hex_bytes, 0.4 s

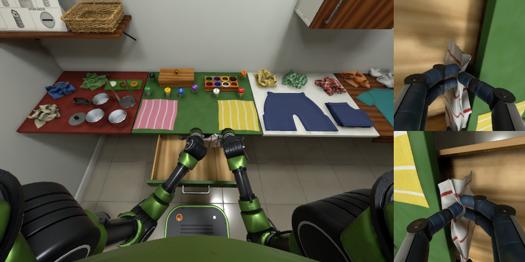R 153 748 417, 0 93 38, 0 38 -93, 0, tips 0 -3 141, 12 10 144, -12 11 145. L -4 747 418, 0 93 38, 1 -38 93, 0, tips 0 6 141, 12 -10 145, -12 -9 144. Base. Head 0 57. Camera 1565, 0 84 54, 100 0 0

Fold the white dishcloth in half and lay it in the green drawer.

7FE8807B6800800800FFF8008008008008008008008008007F978A7BA800800800FFF800800800800800800800800800800800800800800
